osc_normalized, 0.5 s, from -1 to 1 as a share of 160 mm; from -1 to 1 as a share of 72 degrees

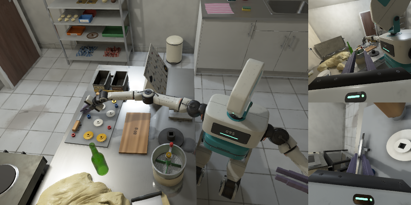R 256 -1007 34, 23 -71 -67, -21 63 -74, 19. L 361 230 328, -5 -100 -7, -98 6 -18, 32. Base. Camera 954 -32 1210, -61 -33 -72, -45 89 -3

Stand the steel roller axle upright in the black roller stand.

[0.000, 0.002, 0.005, 0.000, 0.000, 0.000, 1.00, 0.000, 0.000, 0.000, 0.000, 0.000, 0.000, 0.50, 0.000, 0.000, 0.000]
